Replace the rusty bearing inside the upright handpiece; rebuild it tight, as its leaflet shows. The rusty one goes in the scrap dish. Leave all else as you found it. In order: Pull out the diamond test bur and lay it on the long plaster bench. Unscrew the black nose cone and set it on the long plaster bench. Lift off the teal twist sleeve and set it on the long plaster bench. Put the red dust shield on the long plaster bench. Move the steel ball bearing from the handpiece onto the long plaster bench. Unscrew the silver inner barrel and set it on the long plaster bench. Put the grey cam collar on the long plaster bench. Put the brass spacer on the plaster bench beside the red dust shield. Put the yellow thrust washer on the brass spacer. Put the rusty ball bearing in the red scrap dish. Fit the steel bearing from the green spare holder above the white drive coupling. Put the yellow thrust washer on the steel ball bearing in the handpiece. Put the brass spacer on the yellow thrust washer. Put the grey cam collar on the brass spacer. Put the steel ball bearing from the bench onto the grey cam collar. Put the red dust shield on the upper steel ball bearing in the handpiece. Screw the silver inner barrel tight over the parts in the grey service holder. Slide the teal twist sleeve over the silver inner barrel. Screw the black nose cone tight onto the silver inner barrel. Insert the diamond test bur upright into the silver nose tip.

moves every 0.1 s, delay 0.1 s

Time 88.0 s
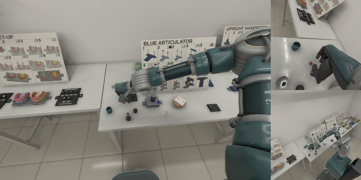C549 R483621337500600500422500562012t518528606i518566608m506543574r490540566l479539560e576535308 E494549

R518469498500496500500
R527462498500494500500e534486475
R532462498500493500500e538494472
R533466498499493500500
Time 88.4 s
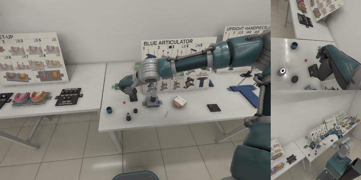C549 R491609336500600501419500558012t518528606i518567608m506543574r490540566l479539560e584529301 E494549

R532466498500493499500
R532466498500493499500
R532468498500493499500
R533472498499493500500
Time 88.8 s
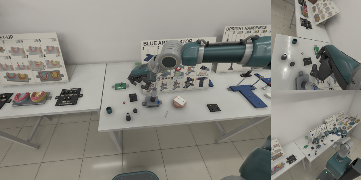C549 R507593336500600501412500548012t518528606i518567608m506543574r490540566l479539560e601530287 E494549

R533481498499492500500
R531490499500493499500e517510481
R522496499500495499500
R512500499500497499500
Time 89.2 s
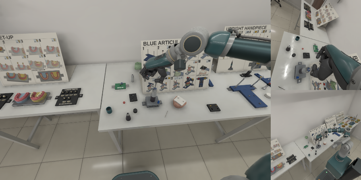C549 R520586336500600500408500539012t518528606i518567608m506543574r490540566l479539560e609534279 E494549

R505505499
R501510499
R499516499
R499520499
